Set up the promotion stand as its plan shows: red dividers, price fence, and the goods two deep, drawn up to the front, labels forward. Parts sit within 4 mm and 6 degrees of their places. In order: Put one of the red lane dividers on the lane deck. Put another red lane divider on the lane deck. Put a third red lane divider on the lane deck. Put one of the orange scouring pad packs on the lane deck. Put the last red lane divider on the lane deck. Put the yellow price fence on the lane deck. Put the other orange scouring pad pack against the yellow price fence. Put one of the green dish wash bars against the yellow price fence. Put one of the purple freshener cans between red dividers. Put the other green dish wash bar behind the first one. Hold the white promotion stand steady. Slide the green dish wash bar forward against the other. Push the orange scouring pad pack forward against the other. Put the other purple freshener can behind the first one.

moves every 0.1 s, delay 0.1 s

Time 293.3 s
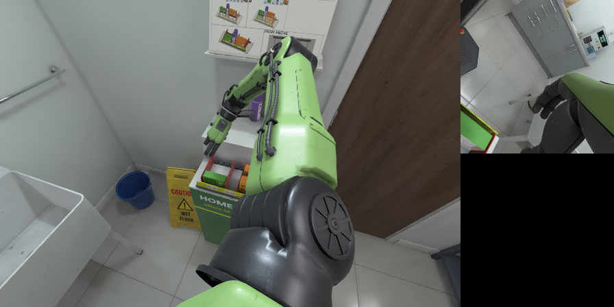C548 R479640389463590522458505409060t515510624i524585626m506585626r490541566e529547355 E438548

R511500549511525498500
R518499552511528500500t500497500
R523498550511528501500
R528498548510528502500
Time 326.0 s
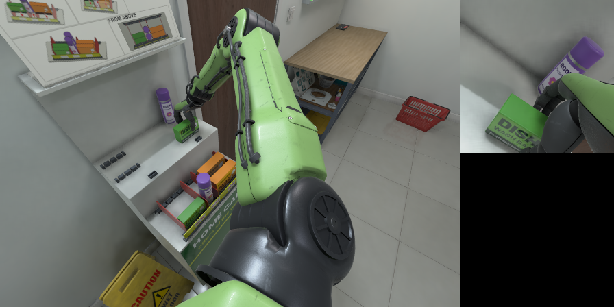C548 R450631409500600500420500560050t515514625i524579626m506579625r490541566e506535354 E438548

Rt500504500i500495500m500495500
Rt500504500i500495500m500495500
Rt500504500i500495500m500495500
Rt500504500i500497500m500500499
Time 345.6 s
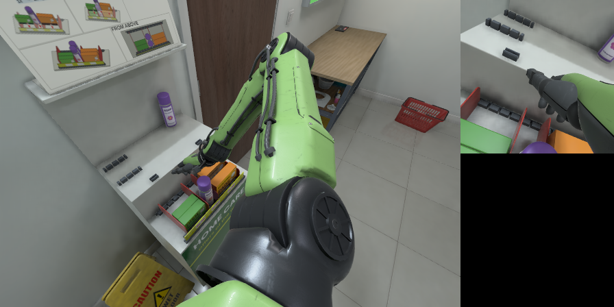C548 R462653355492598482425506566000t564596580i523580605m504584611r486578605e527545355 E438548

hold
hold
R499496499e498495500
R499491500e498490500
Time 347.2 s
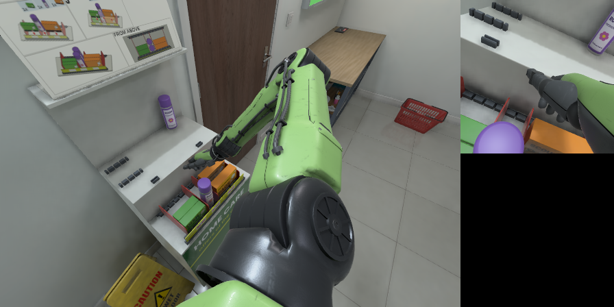C548 R471659368490598480423505563000t564596580i523580605m504584611r486578605e539554352 E438548

R508497526503498503500
R505497518502499502500
R502499509
hold
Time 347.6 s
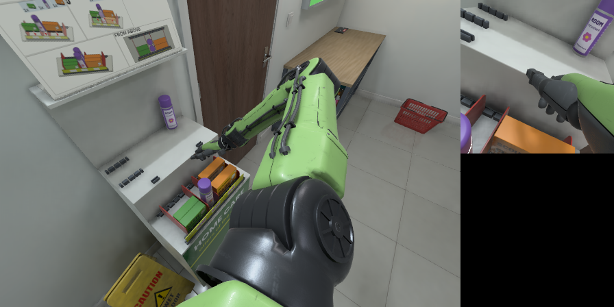C548 R475658378487598483421500561000t564596580i523580605m504584611r486578605e542556351 E438548

hold
hold
hold
hold
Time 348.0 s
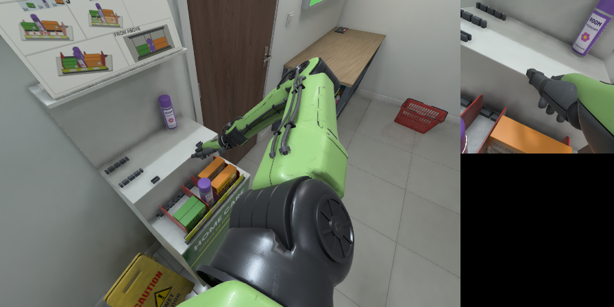C548 R474658379487598483421500561000t564596580i523580605m504584611r486578605e542556351 E438548

R500502500
R500507500e502509499
R500515500e502516499
R500522500e502521499
R499528501e502524499
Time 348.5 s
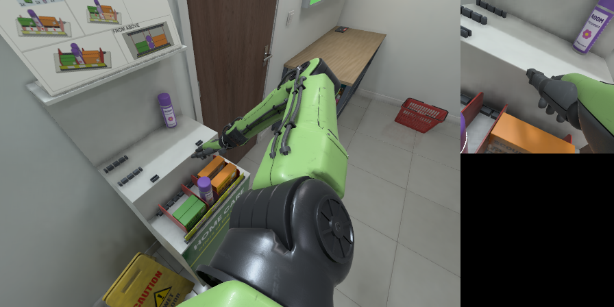C548 R475658379487598483421500561000t564596580i523580605m504584611r486578605e543556351 E438548

R499528501e502524499
R498527500e502523499
R497525500500499501500e501523500
R497525501e501522500
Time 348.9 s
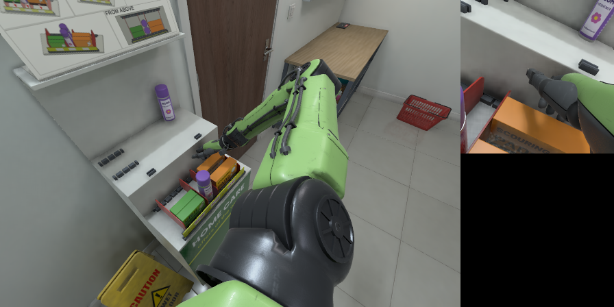C548 R475659378488598484421500562000t564596580i523580605m504584611r486578605e543556351 E438548

R497521502e499520501
R497514502e497515501
hold
R500500499
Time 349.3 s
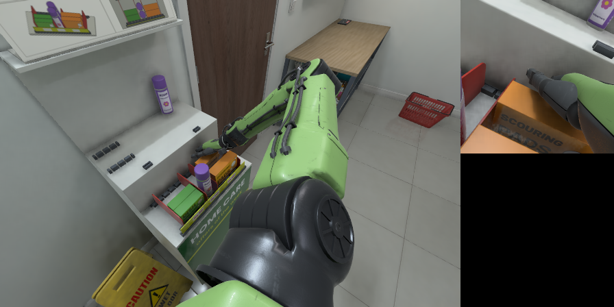C548 R474658379487598484421500561000t564596580i523580605m504584611r486578605e543556351 E438548

hold
R501500499
hold
R502501499497499501500
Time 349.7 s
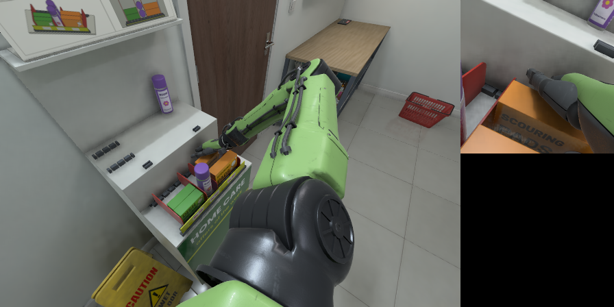C548 R474658379487598484421499561000t564596580i523580605m504584611r486578605e543556351 E438548

R507500496491498505500
R512499494486497508500
R513499493485498507500
R511499493487499504500
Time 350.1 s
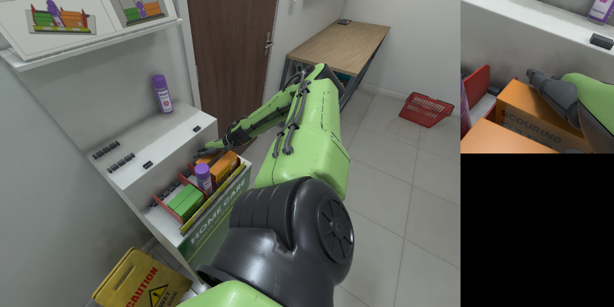C548 R478658376480593469419502558000t564596580i523580605m504584611r486578605e547560349 E438548

R508499494491499502500
R506498495493499502500
R505499496495500501500
R503499498
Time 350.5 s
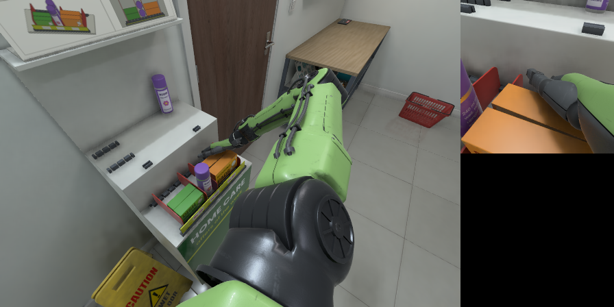C548 R481657374477588458418506557000t564596580i523580605m504584611r486578605e548560349 E438548

R501500499499500500500
R500500500500500500500r501500501
R498500502502500500500
R497500502504500499500
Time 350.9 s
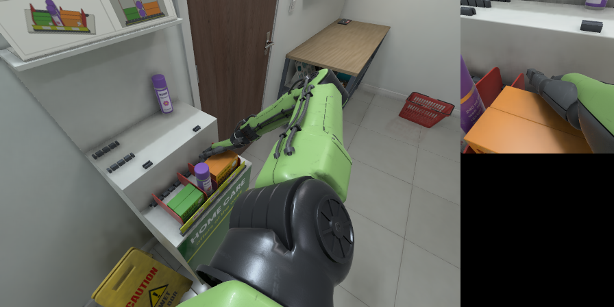C548 R481657373477587456418507557000t564596580i523580605m504584611r486579606e548560349 E438548

hold
R499500500
hold
hold
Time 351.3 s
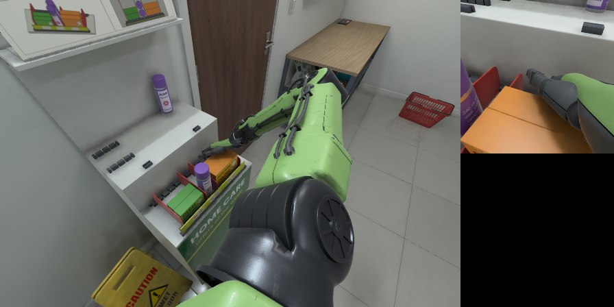C548 R481657374478588458418506557000t564596580i523580605m504584611r487578606e547560349 E438548

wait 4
R499498499
R499493499e501494500
R500486500e501487500
R501479500e500481500
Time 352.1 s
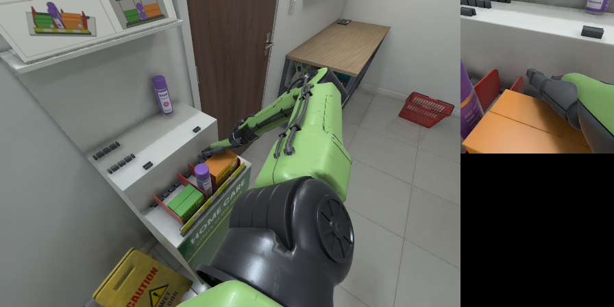C548 R480657374478588459418506557000t564596580i523580605m504584611r487578606e547560349 E438548

R501473499e499477501
R500472499e499476501
R500473499e499477500
R501475499e500478500
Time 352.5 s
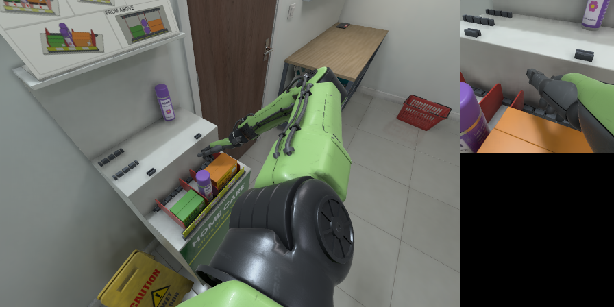C548 R480656374478588457417506556000t564596580i523580605m504584611r487578606e547560349 E438548

R502476498e501479500
R502476498e501479500
R501479498e501479499
R501485498e502484499
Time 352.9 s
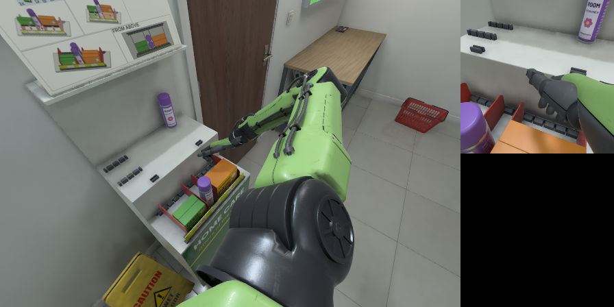C548 R480656374478588458418506556000t564596580i523580605m504584611r487578606e547560349 E438548

hold
hold
hold
hold
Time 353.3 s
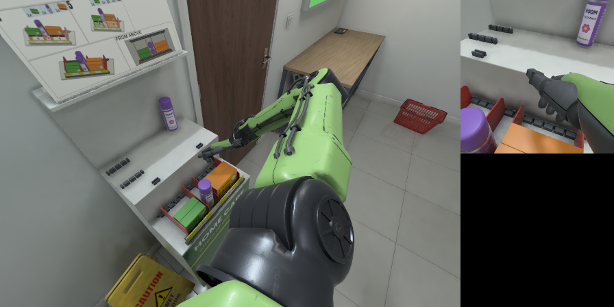C548 R480657374478588459418506557000t564596580i523580605m504584611r487578606e547560349 E438548

hold
Ri500500501
Rt509489506i500503507m500501501r500499499
Rt512461525i500511517m501505506r500491497
Rt494430540i500525517m501513511r501473484
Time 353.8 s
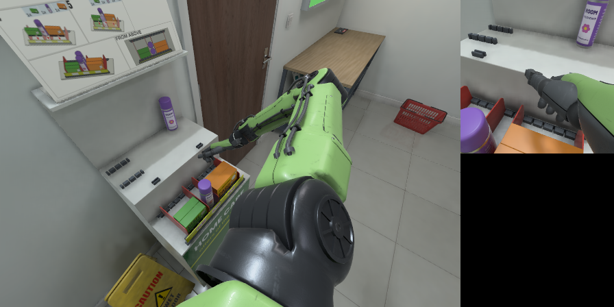C548 R480657374478588459418506557000t572585587i523585613m505586613r487576605e547560349 E438548

Rt455411538i501522510m502519512r502466471
Rt446429521i500509503m501513507r502474468
Rt455460505i500501500m501509503r502488478
Rt479481497
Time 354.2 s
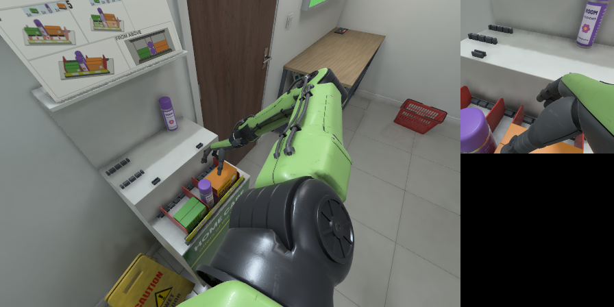C548 R480657374478588459418506557094t525496625i524605624m506604625r489542572e547560349 E438548

Ri500501500r501499495
Rt496502500i500496501m500497500r500499496
R503495504501495503500t497512500i500490501m500488500
R508489508503488506500t498512501i500486501m500488500
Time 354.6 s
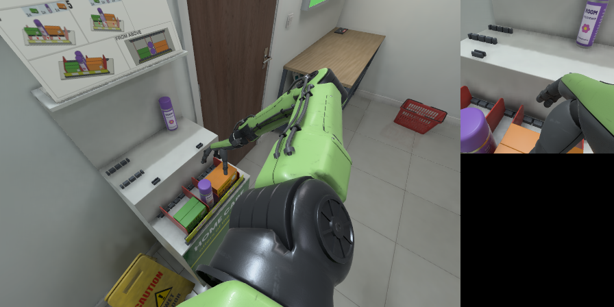C548 R481656375477588459416504554092t516494625i524600625m506602625r490541566e548560349 E438548

R513483513506482509500t499504500i500495500m500489500
R517477516509479512500t500503500i500496500m500495500
R517472519512478514500t500505500m500499500
R516469519514479515500t500501500i500498500m500499500
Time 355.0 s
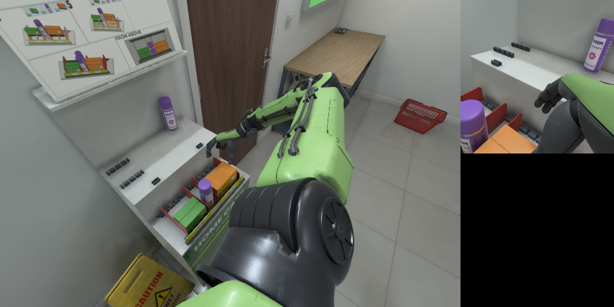C548 R487647382474589463405484527075t515502625i524592625m506592625r490540566e549562348 E438548

R515468519516481515500t500504500i500497500m500496500
R513467519517483516500t500499500i500499500m500499500
R511466520519484516500
R509466521521486515500i500501500
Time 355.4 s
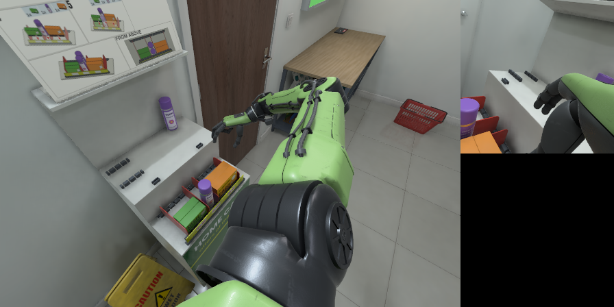C548 R493633391461590479409459494073t515503625i524591625m506591625r490540566e550564347 E438548

R506467521521489514500
R503469519520492514500
R502475516517494511500
R501481513514496508500
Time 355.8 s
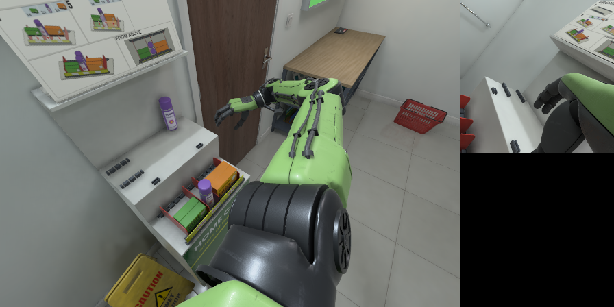C548 R494620400446584498421448468074t515503625i524591625m506591625r490540566e549564348 E438548

R500488508508498505500
hold
R499500500500500500500
hold
hold
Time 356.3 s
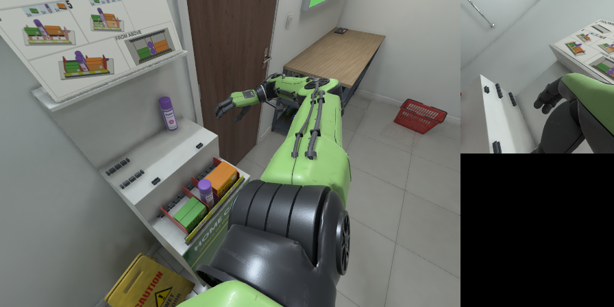C548 R494617403442581503424447463074t515503625i524591625m506591625r490540566e549564348 E438548

hold
B501500502
B503500513
B507500531
R496500500 B510500548
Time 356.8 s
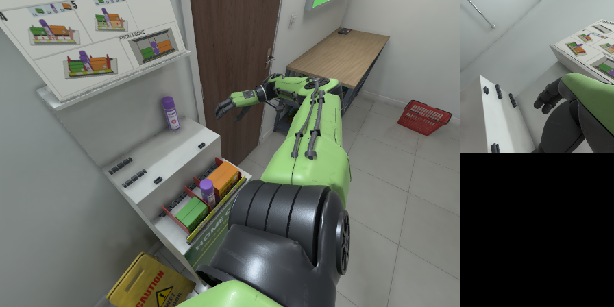C547 R493616403442581503424447463074t515503625i524591625m506591625r490540566e548564348 E438548

R494500500 B513501559
B514501564
R498499499 B514501562
B512501554
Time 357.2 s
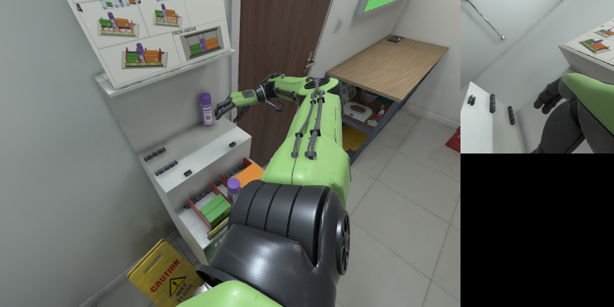C548 R493617402442582503424447463074t515503625i524591625m506591625r490540566e553564346 E438548

R502499499501500500500 B509500542
B505500525
hold
R504499499
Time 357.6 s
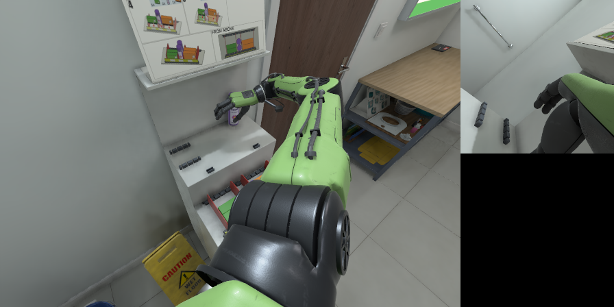C548 R494617402442582503423448463074t515503625i524591625m506591625r490540566e550564348 E438548

hold
hold
hold
R509503509504502496500
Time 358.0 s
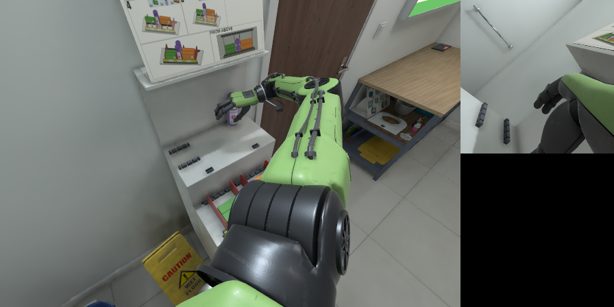C548 R494616402442582503424447463074t515503625i524591625m506591625r490540566e549564348 E438548

R519506520510505493500
R518503535516509490500
R511497547519513488500
R503490552520515489500
